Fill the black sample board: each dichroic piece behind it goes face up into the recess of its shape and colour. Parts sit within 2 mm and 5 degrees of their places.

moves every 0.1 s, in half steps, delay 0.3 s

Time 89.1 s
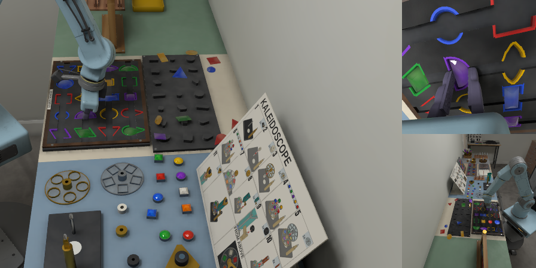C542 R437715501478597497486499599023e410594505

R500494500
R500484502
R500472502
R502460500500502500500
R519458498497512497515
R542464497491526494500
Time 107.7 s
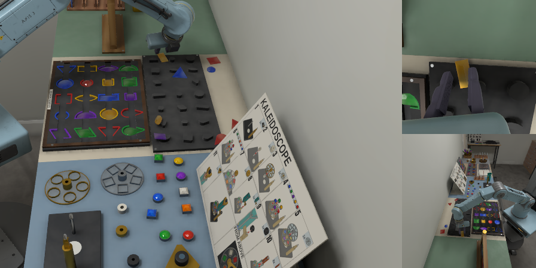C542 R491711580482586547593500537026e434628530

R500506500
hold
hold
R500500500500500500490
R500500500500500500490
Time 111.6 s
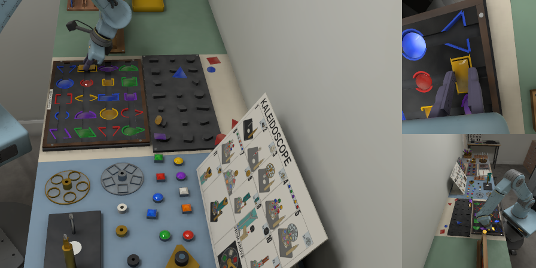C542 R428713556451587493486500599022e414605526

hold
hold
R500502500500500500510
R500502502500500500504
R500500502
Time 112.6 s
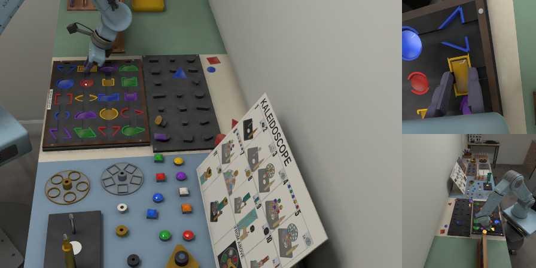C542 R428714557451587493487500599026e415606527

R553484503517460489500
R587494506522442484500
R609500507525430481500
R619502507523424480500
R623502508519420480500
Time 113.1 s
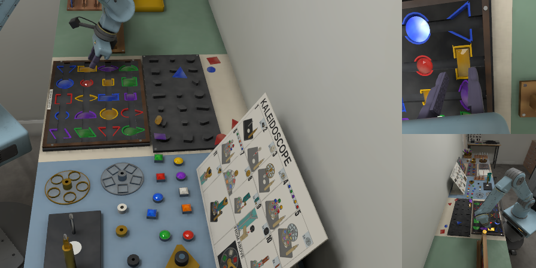C542 R434708557456589492471494596033e414603524

R621502508514420481500
R625502507510418482500
R623502508506418483500
R623502508501418484500
R625502509498416483500
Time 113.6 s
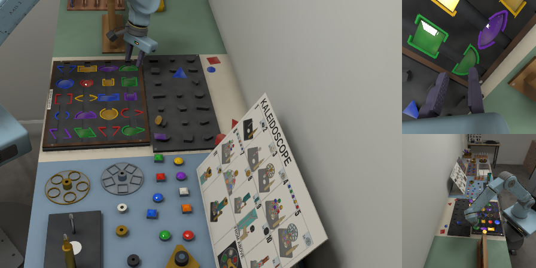C542 R465708559480597487415490551033e424612523

R625502509493418484500
R625506509489418485500
R623510508485418486500
R613512508480422488500
R597512507480432489500
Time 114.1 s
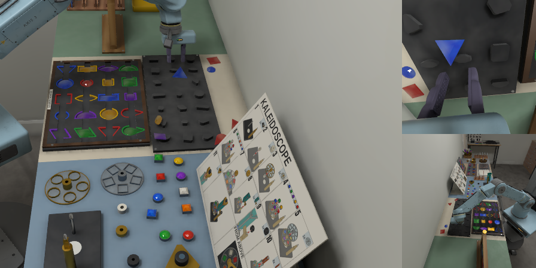C542 R499708561507598482403503476033e436626525

R566510506483452492500
R534508501489472494500
R514504501
hold
R500500502500500500500
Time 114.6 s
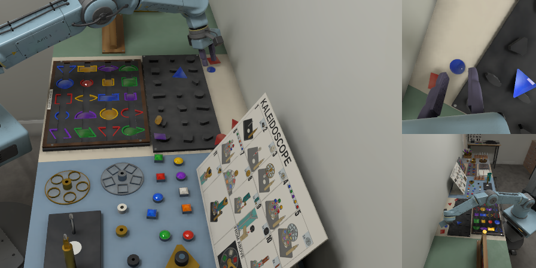C542 R526711562529593478437501422033e444647530

hold
R500502500
R500512500
R500522502
R500526502
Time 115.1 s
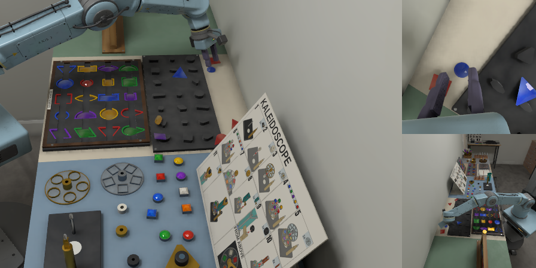C542 R528711562532592477441500419033e444648531

R500522500
R500514500
R500510500
hold
hold
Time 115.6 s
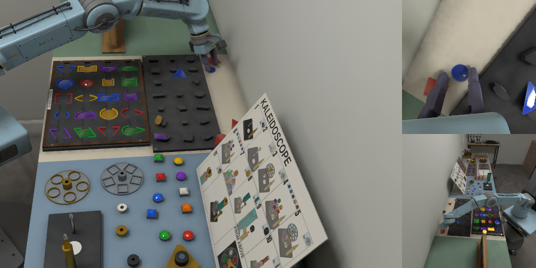C542 R528716563532592477441500419033e445651531

R500502500500500500493
hold
hold
R500502500500500502494
hold
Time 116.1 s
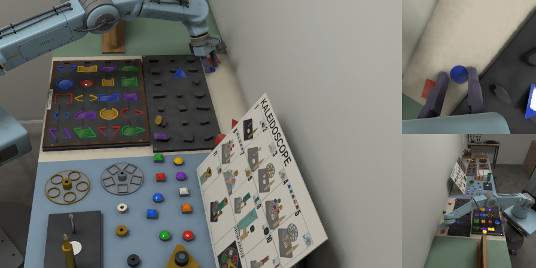C542 R528717563532592477441501419033e445651531

R500502500500500500500
R500502500500500500505
hold
hold
hold
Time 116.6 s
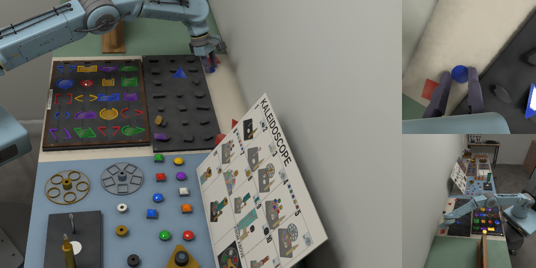C542 R528717563532592477441500419028e445651531

hold
R500492500
R498482500
R497470497502502500500
R489466494504508501500
R467470481510524502500
R440478465516542503500
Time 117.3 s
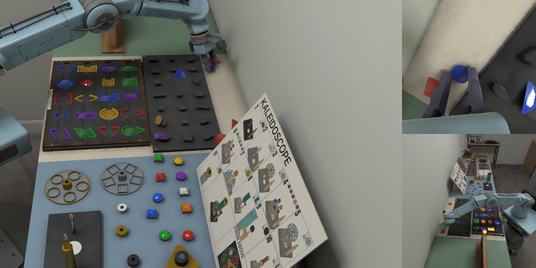C542 R527714562531592477441500419028e445651531

R421486450518552504500
R409496446517556506500
R400502442517560508500
R393502436514566509500
R386500432512570509500
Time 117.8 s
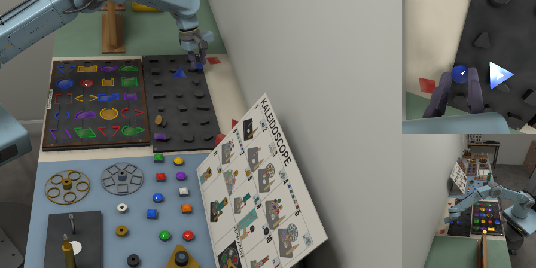C542 R513709554522595480418507443028e440632524

R386500432510570510500e457432452
R386500432508570512500
R386500430506572511500
R386500432501572513500
R386500430499572514500
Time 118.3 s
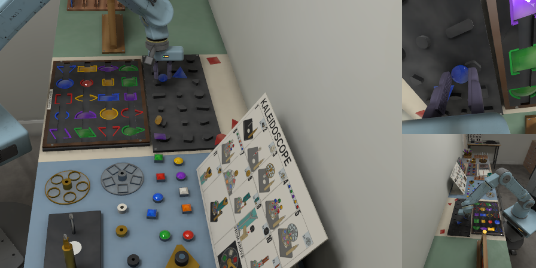C542 R483709536503599484400504504028e429610511

R388500433497570514500
R386500432495570513500
R386502430491570514500
R388504431488570516500
R393508438486566517500
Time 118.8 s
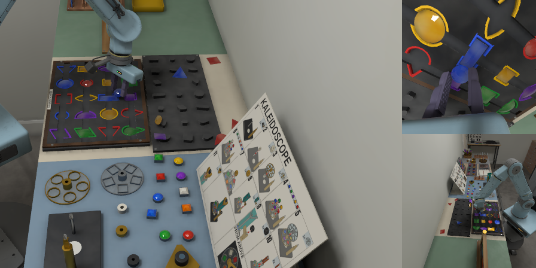C542 R452709518483598489424494565028e416597502

R404510442484562517500
R430510456487548514500
R460508475490530508500
R482506490495514505500
hold
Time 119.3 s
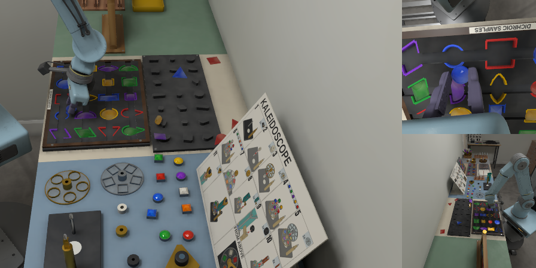C542 R423711501465593494477497597028e407590497

hold
hold
hold
R502504498
R502510498
R500512498
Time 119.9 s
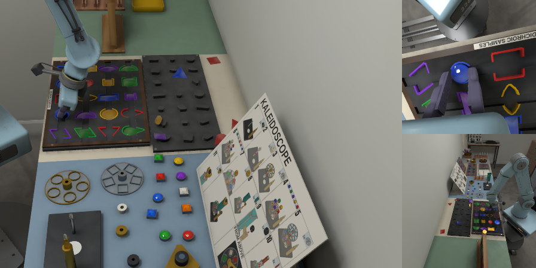C542 R420712499462592495486499599028e407590496

R500510498
R500510500
R500510500
R498508500
hold
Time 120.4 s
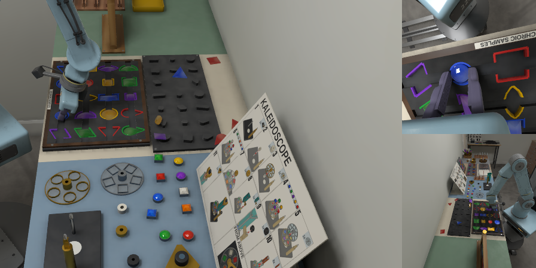C542 R420714499461592495486500599028e409592496

R498502500
hold
R500500500500500500500
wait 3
R500500500500500500510
R500500500500500500504
hold
R500494500
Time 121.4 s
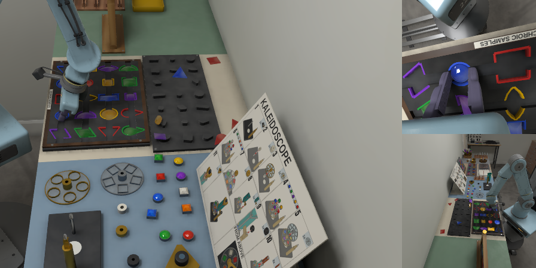C542 R420715499462592495486499599028e410592497

R498486502
R500476502
R502470500500500500514
R518472500500500498500
R539480500503498495500
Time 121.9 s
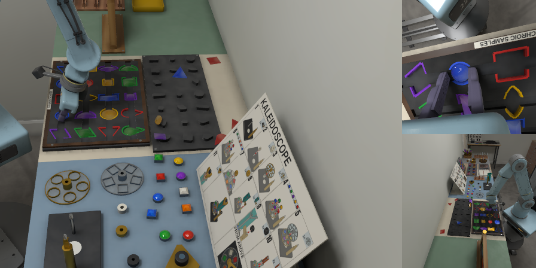C542 R420714499462592495486499599032e408591496

R571490503504494491500
R597498505504494489500
R613502506505494487500
R618502505505494485500
R622502506505492485500
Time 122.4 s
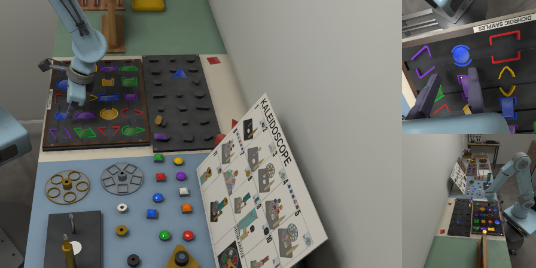C542 R428707499466594496484498599046e405589495

R622502506505492485500
R622502506506492483500
R619502507505494485500
R621502508505494485500
R621502508505492485500
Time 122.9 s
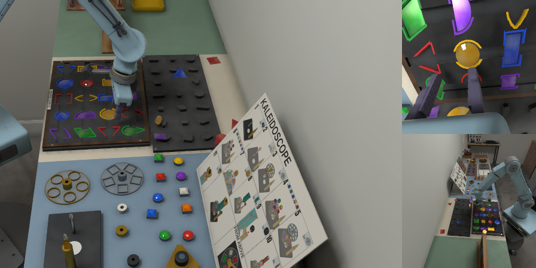C542 R461708501478598499477496597046e418597495

R622500506504492482500
R620502505504494482500
R619502507503494484500
R622502506503492484500
R617504507503492484500
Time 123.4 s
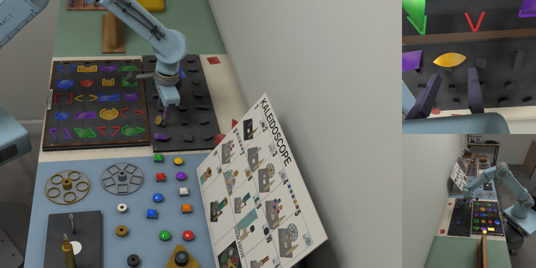C542 R494708502492600502470496595046e432609494

R613508506503494484500
R605512506503494484500
R595514506503494486500
R575514504503496488500
R548512504502498492500
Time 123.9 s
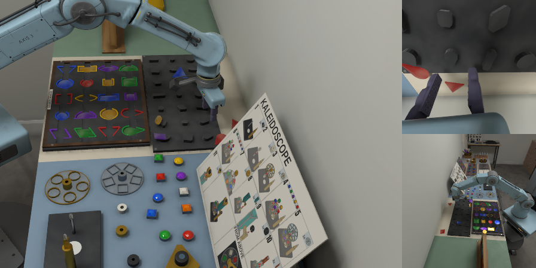C542 R525708504506600504463498593046e447629494

R524506501501498494500
hold
hold
hold
R502506500497500505500
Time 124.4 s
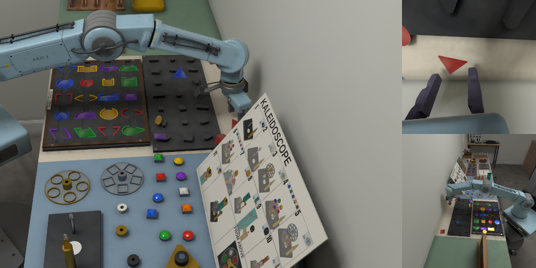C542 R542711504514599506459500591046e455648494

R500510500496500509500
R500516502496500509500
R500514500497500505500
R500520500
R500520500
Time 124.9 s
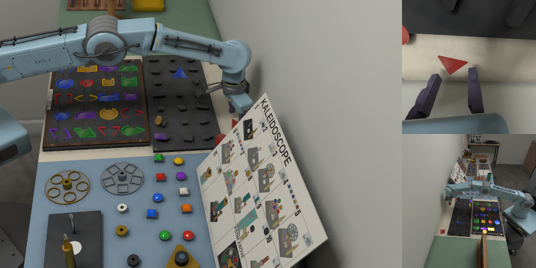C542 R543713504511599505459500591046e456652495

R500514500
R500510500
R500504500
hold
hold
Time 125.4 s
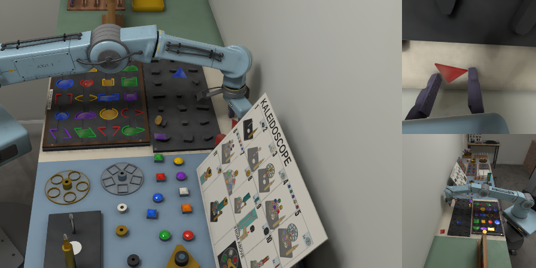C542 R543717504509600504459500591046e457657495

R500500500500500500489
hold
hold
hold
hold
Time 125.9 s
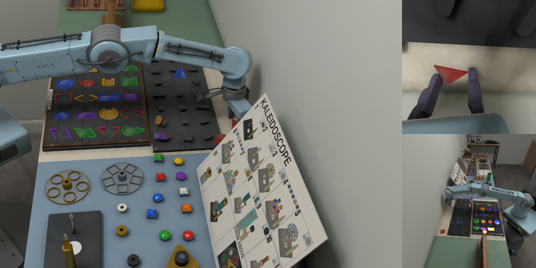C542 R543717504509600504459500591041e457658495

hold
R500500500500500500490
hold
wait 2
R500492500
R500480500
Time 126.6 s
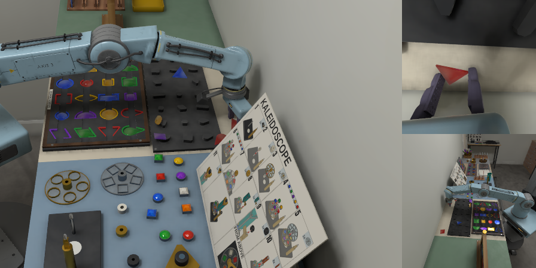C542 R543717504509600504459500591040e457658495

R498468500500504500500
R492462498502510502500
R477466493503528505500
R464476486503548505500
R451484481503562505500
R441494479503568507500
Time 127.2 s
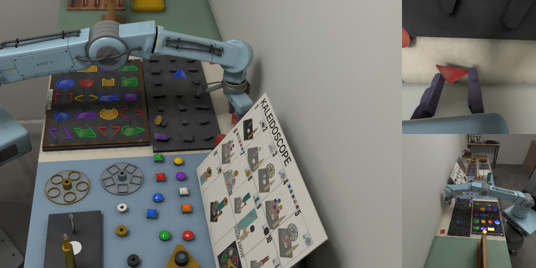C542 R542711504508600504462500593040e457654495

R433498477503572507500
R426500474503580507500
R420500472503588507500
R418500472500592508500
R418500472500592508500
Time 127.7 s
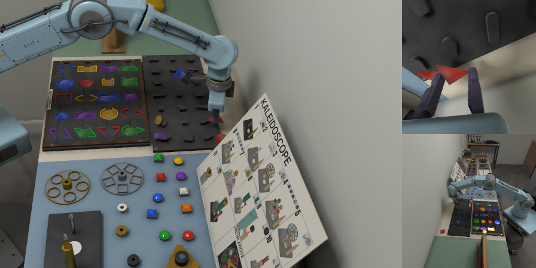C542 R528708499506600503519496598040e448632496

R418500472500590508500
R418500472500590508500
R418500472498592508500
R420500472496590507500
R418500472497590505500
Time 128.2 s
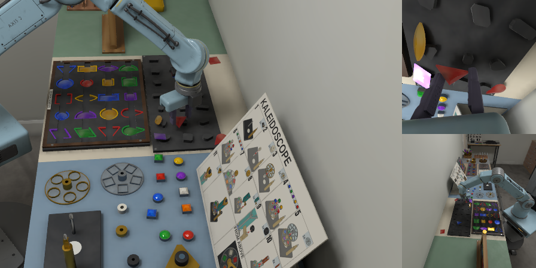C542 R506708492502600502586498551040e436615501

R418500472497590505500
R418500470495590505500
R420502470495590505500e471482520
R420506472495590505500e475486519
R420512472495590505500
